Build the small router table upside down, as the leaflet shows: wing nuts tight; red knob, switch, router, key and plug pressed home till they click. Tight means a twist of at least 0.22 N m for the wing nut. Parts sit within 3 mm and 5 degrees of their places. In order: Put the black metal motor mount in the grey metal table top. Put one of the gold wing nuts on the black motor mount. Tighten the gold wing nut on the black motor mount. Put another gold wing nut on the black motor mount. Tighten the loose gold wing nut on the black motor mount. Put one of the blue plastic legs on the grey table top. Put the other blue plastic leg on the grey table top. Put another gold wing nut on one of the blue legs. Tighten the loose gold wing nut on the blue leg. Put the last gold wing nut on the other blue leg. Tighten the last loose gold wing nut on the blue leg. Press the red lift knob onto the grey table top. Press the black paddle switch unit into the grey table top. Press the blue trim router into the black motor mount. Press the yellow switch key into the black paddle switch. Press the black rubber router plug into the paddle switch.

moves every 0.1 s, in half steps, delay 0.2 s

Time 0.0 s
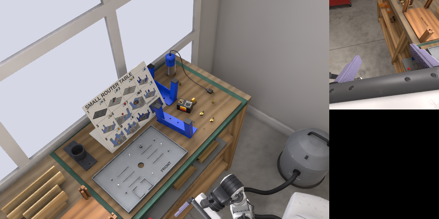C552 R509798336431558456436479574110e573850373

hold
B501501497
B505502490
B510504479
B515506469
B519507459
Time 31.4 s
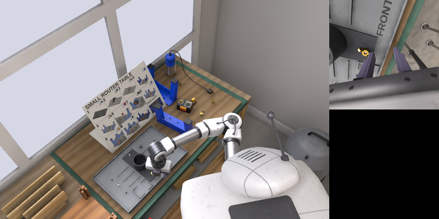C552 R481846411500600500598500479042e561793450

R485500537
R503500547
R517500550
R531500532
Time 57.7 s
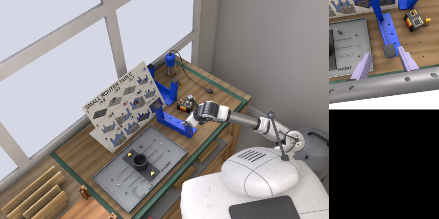C552 R520810469460581543560488579060e624789416

R506528501
R500514500
R500506500
hold
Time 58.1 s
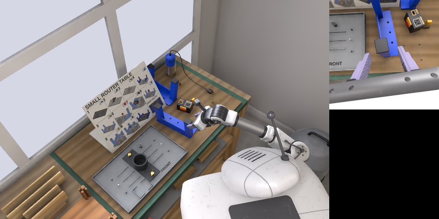C552 R522815470456579542556487582060e627796413

hold
R494522508
R485546515
R481560519
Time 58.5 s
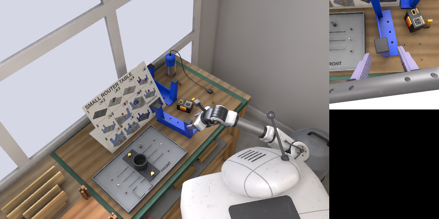C552 R522817471457580542556487582060e627797413

R480562521
R484556518e486538513
R485546515e487534511
R490532511e492520507
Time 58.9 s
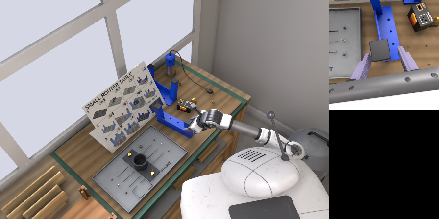C552 R518829474457580542556487582060e625802416

R495520506e499508502
R498510504
hold
R500500500
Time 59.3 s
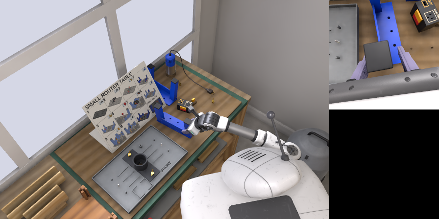C552 R516835476456579542556487582060e623806417

hold
R500500500502500501460
R500500500502500501460
R500500500500500500460
hold
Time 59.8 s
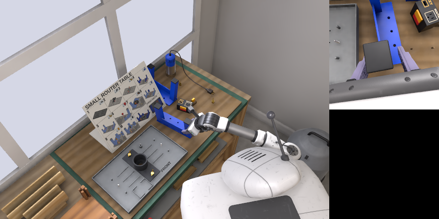C552 R516835476456579543556486582060e623807417

R500500500500500500460
R500500500500500500464
hold
hold
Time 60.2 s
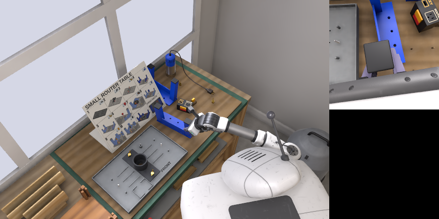C552 R516835476456579543556487582028e623807417

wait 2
R499470497
R493440492500502500500
R472428467502502501500
R450434440
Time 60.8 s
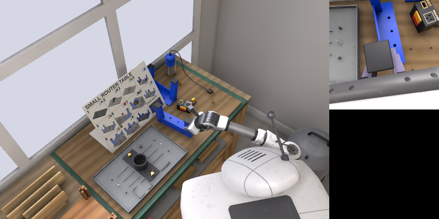C552 R516829476457580542556487582028e623803419

R438448425502502501500
R432462419
R429470416501502503500
R428474413501504503500
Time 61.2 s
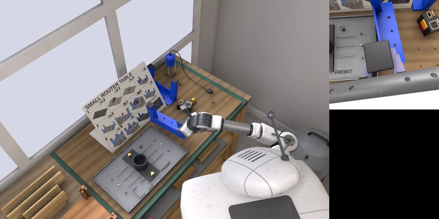C552 R506819463459580543558486581028e618794424

R428478413
R428480413502502501500
R428480413501504503500e399450546
R427482410
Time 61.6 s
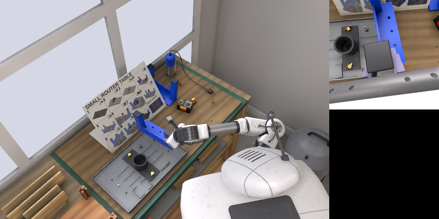C552 R489814442460580545560486579028e599780437

R426486412501502503500
R426486412501502503500
R427488410501504503500
R429490411e362458500
